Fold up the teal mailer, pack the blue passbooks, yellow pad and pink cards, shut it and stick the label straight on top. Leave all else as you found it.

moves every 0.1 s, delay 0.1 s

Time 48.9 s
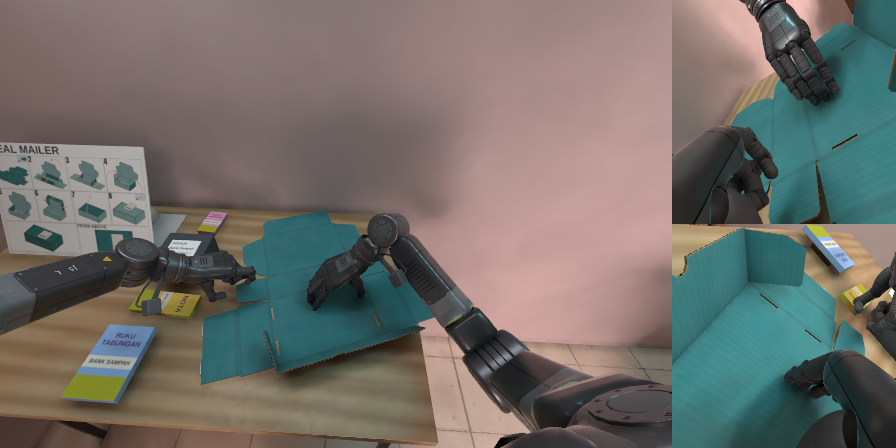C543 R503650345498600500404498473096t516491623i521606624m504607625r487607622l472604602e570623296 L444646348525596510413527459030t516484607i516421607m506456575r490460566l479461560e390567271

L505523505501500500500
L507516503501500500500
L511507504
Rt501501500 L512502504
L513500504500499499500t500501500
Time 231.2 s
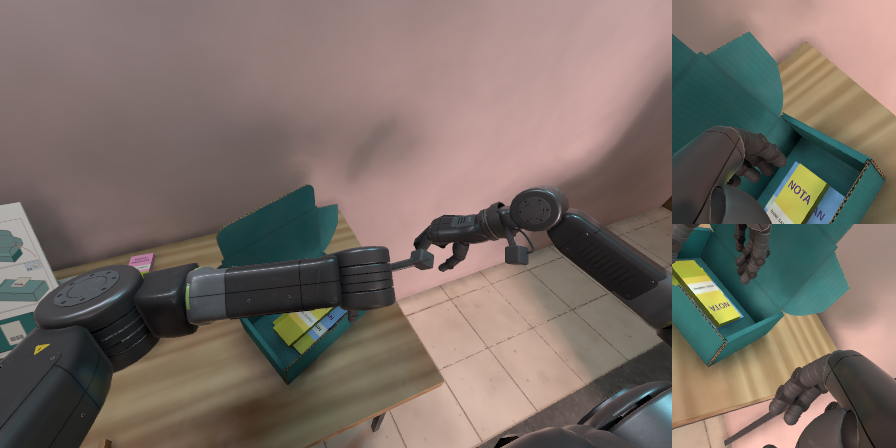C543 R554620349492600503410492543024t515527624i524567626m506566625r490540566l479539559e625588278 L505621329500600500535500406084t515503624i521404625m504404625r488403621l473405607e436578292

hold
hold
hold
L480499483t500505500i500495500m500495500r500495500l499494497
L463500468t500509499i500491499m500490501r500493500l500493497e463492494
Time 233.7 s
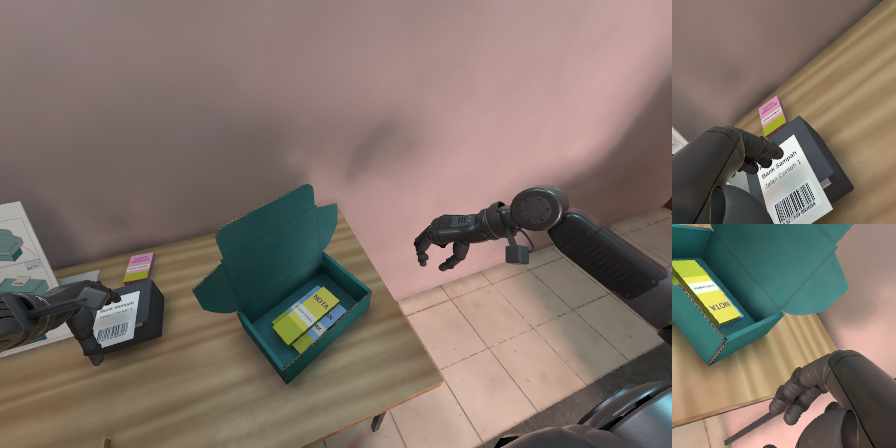C543 R554620349492600503410492543024t515527624i524567626m506566625r490540566l479539559e624588278 L398620314500600500534500406096t515512623i521394624m504394625r488393622l472395602e367556223

L478502562499501504500e512497551
L477503561499502506500
L474503560498503510500
L472505559497503513500
L471507558496503515500
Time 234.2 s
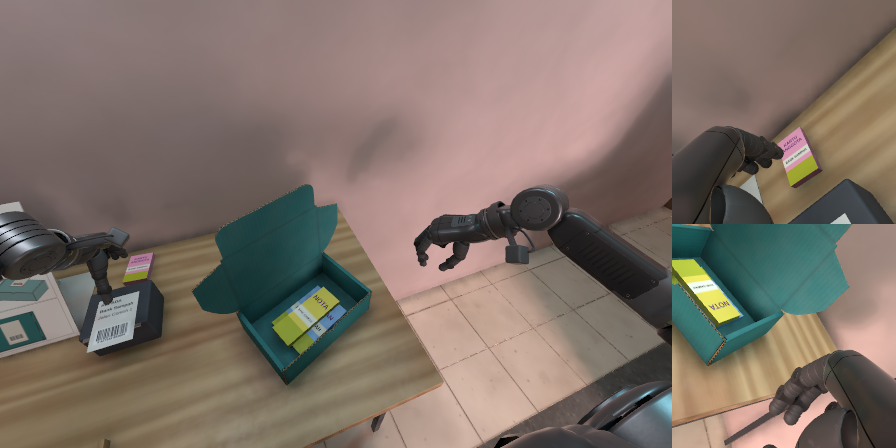C543 R554620349492600503410492543024t515527624i524567626m506566625r490540566l479539559e624587278 L385621343491600497532500405096t515512623i521394624m504394625r488393622l472395602e372556245

L472509557496504515500e535506556
L474516552496504514500e539511552
L478525543497503512500e541518547
L486538527498502509500
L494544512
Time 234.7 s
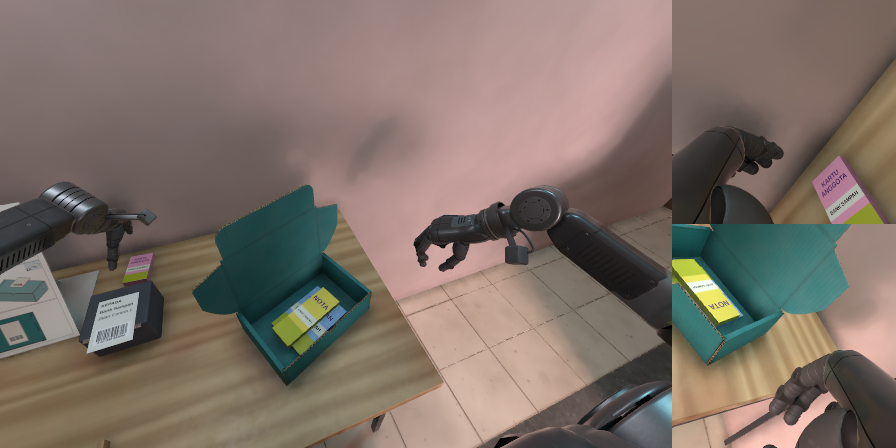C543 R554620349492600503410492543024t515527624i524567626m506566625r490540566l479539559e624588277 L371629367470595491527499404096t515512623i521394624m504393625r488393622l472395602e388561269

L499534501
hold
L501502499
L501500499
hold
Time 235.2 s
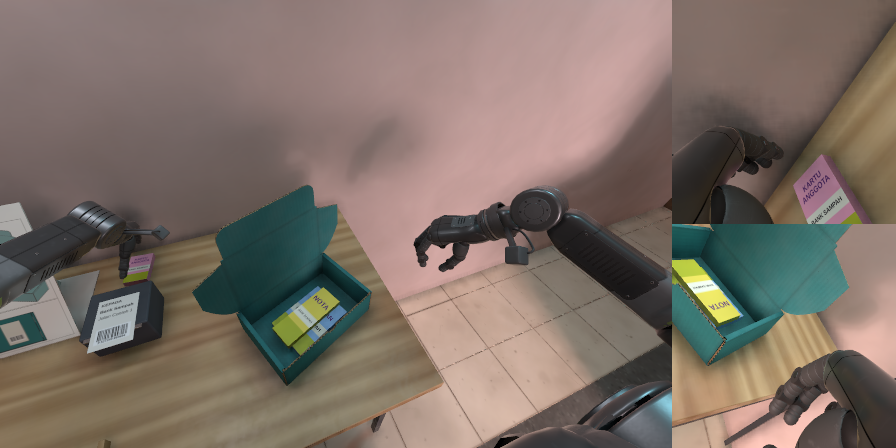C543 R554620349492600503410492543024t515527624i524567626m506566625r490540566l479539559e624588277 L371639368467594491526500403096t515512623i521394624m504393625r488393622l472395602e395568274

hold
hold
L500499498
hold
hold
L500499499
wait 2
L500509499
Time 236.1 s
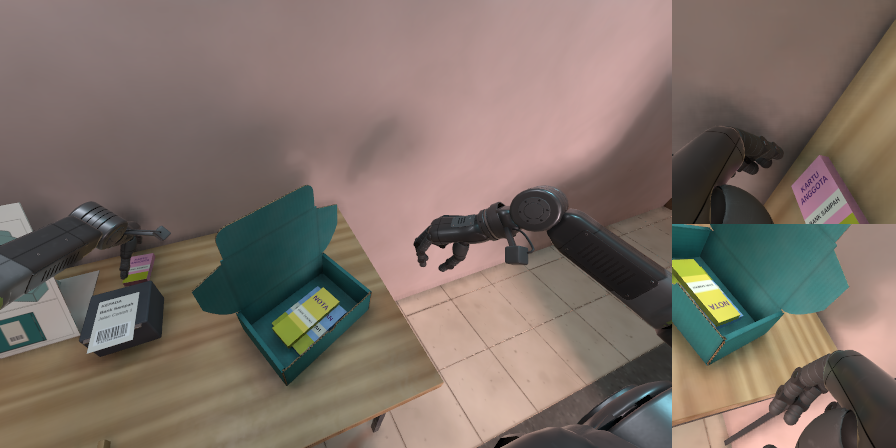C543 R554620349492600503410492543024t515527624i524567626m506566625r490540566l479539559e624588277 L371640368467594491526500403096t515512623i521394624m504393625r488393622l472395602e395569274

L500518499
L500524499500499500500
L499521499
L499518499
L500514499
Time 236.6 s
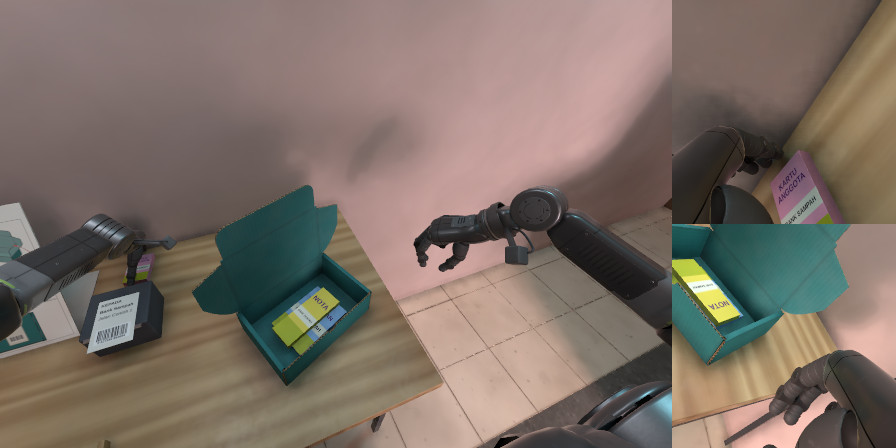C543 R554620349492600503410492543024t515527624i524567626m506566625r490540566l479539559e624588277 L371648368467594490527500404096t515512623i521394624m504393625r488393622l472395602e398574276

L500509498
hold
hold
hold
Lt500498501i501503501m500503500r500503500l500501501
Lt500493501i501509501m500509500r500508500l500505503
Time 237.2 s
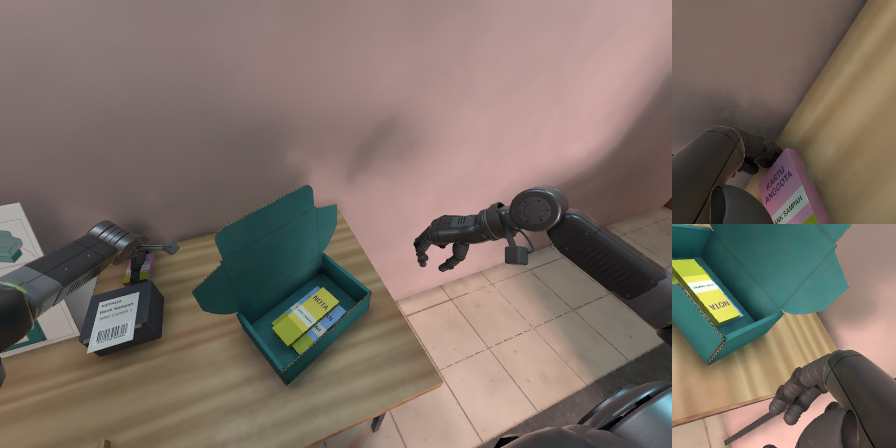C543 R554620349492600503410492543024t515527624i524567626m506566625r490540566l479539559e624588277 L371651369467594491527500404096t515512623i520394624m504393625r488393622l472395602e399576277

Lt500489501i501512501m500512500r500512500l500508504
Lt500492501i501509501m500512500r500512500l500508504
Lt500501500i501509501m500499500r500505500l500507503
Li501510501m500499500r500499500l500501501
Ll500503501
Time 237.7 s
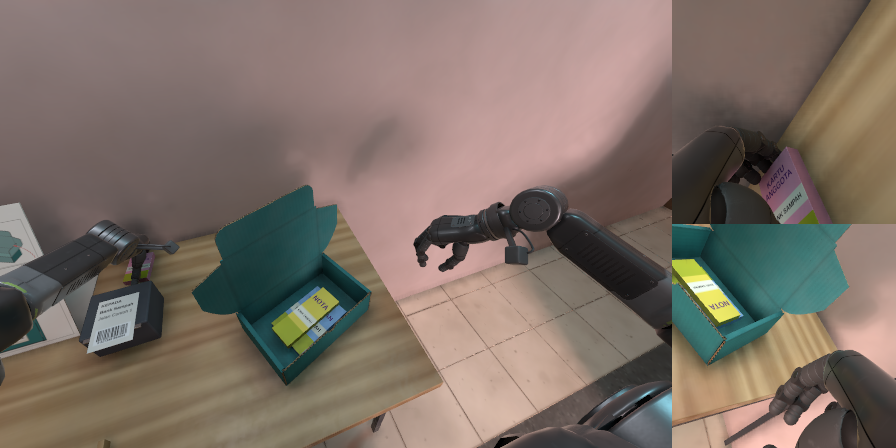C543 R554620349492600503410492543024t515527624i524567626m506566625r490540566l479539559e624588277 L371651369467594492527501404092t515508624i520399624m504401625r487406621l472405607e399576277

Lt500494502i501508502m500503500r500501500l500501501
Lt500482503i500513502m500507500l500502501
Lt500475503i500517502m500509500r500503500l500502501
Lr500503500
Li501518501m500509500r500503500
